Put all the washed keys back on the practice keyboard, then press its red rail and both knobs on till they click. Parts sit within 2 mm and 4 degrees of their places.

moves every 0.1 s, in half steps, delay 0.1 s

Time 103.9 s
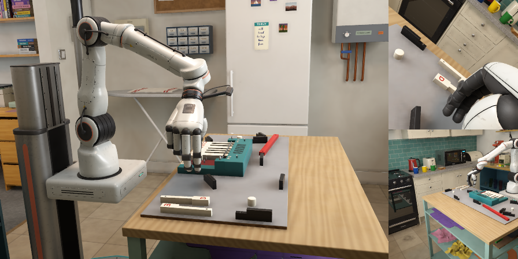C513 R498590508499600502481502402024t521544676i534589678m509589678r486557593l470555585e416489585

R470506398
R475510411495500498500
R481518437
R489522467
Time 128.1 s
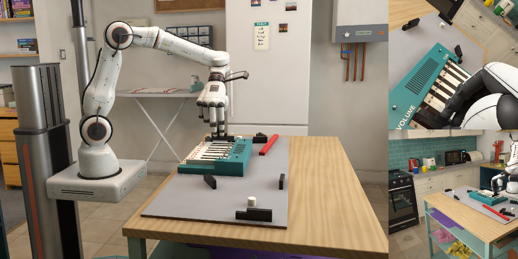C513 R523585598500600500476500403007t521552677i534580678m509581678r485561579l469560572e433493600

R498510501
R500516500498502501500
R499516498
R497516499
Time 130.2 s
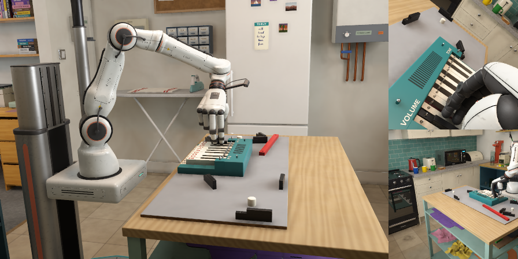C513 R523592598499600498474498403017t521546677i534585678m509586678r486560580l467559573e436494601

R498500501t500499500i500503500m500502500r499499502l501500502
R502486503t500497500i499505500m500504500r499499503l502498505
R511472508500498500500i499505500m499505500r500498508l501500505
R534464524500494500500i500502500m500502500r500500506l502498507
R558470543502490499500r500499504l500500504
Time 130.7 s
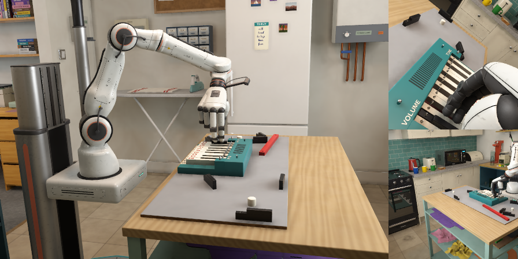C513 R525589599499600498476498403024t521544677i533590678m509590678r486558586l469558578e438495602

R576484558502488499500i500499500r500500503
R584494563502488499500r500500503l500500502
R589498565502488499500r500500503
R586500564502488499500r500500503
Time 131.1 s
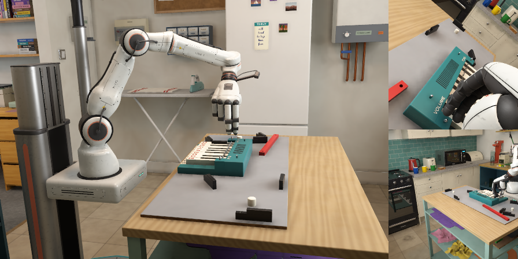C513 R542585612499600499484498401024t521544677i534589678m509590678r486558591l469557582e452503610

R586502564503486496500l501499501
R581506558503486496500r500499502l501499501
R571510554503488496500l501499501
R560518546503490496500l501499501
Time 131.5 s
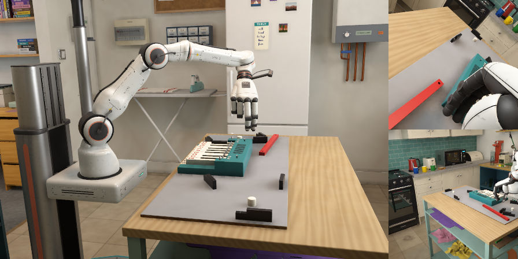C513 R561586626498600499493499400024t521544677i534589678m509590678r486557593l469556584e467519619

R539524529503494496500
R521526513503496496500
R507514505
R500502500
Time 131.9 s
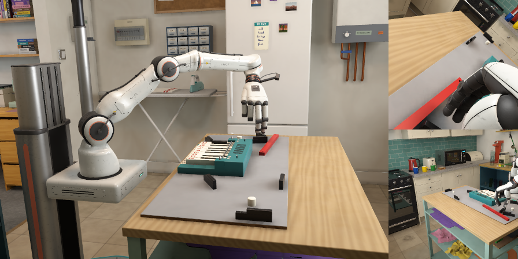C513 R569592632499600499497499400024t521544677i534589678m509590678r486557594l470555585e472526622

hold
hold
hold
hold
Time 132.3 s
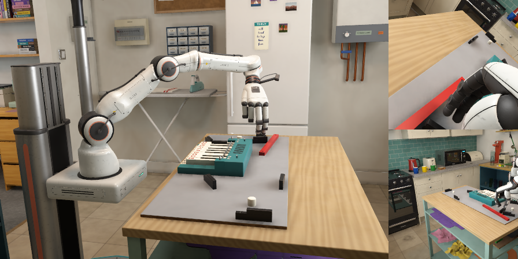C513 R569592632500600500497500400024t521544677i534589678m509590678r486557594l470555585e472525622

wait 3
R499512498
R499526498
R497530499
R497524499t500504500i500497500m500497500
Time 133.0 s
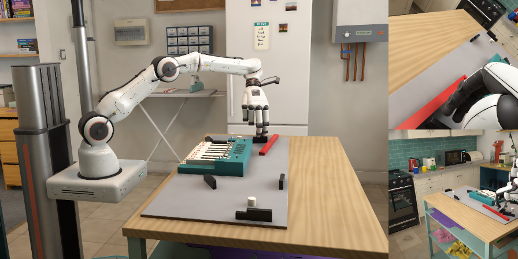C513 R569596632500600500497500400024t521544677i534589678m509590678r486557594l470555585e472526622

R497514499t500506500i500495500m500495500
R497504499t500506500i500495500m500494500
R497498499t500506500i500495500m500494500
Rt500506500i500495500m500494500
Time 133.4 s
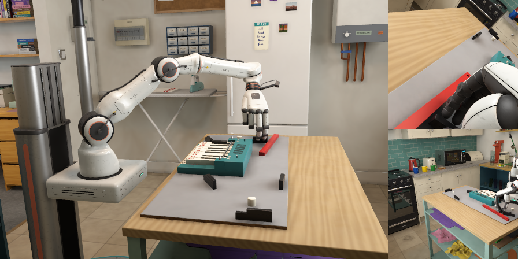C513 R569599632500600500497500400012t521551677i534584678m509583678r486557594l470555585e472526622

Rt500506500i500495500m500494500
Rt500502499i500499500m500499499
Rt500506497i500498499m499498498r500500499l500500499
Rt501511496i499497498m499496497r500500496l500501497
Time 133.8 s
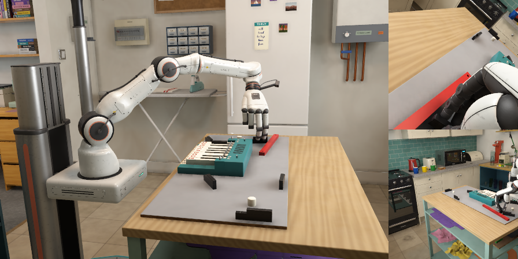C513 R569599632500600500497500400008t521552677i534582678m509582678r486557594l470555584e472526622

Rt501512496i499495498m499494498l501501496
R497494499r500500496l501501496
R497478499m500495498r500500496l501501496
R496456497502498499500r500500496
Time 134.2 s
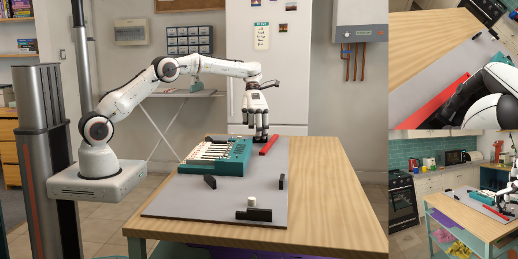C513 R569597632500600500497500400007t521553677i534582678m509581678r486557589l470557579e472526622

R491428491502486499500r500501496l501501497
R481416483500470500500r500501496l500501497
R473428476500456500500
R468454472500448500500r500501496l500501497
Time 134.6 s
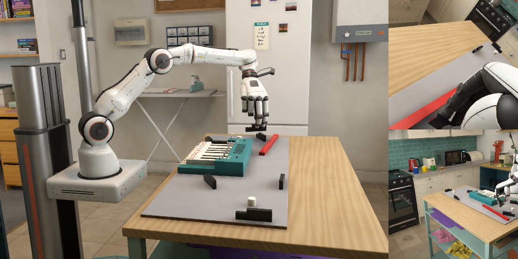C513 R566582629500600501518501402007t521553677i534582678m509581678r486558584l470558576e462513617

R465474469500442500500
R462486469500438500500r500501497l500501497
R462494469499438498500
R459496468499436498500r499502498
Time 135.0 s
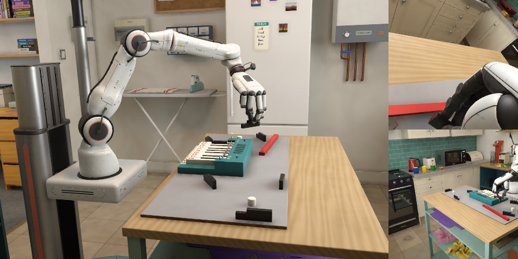C513 R558579623499600500561500420007t521553677i534582678m509581678r486559580l469559572e442497606

R458496466502436499500
R460496465502436499500
R463496466501436497500
R464498468502440499500
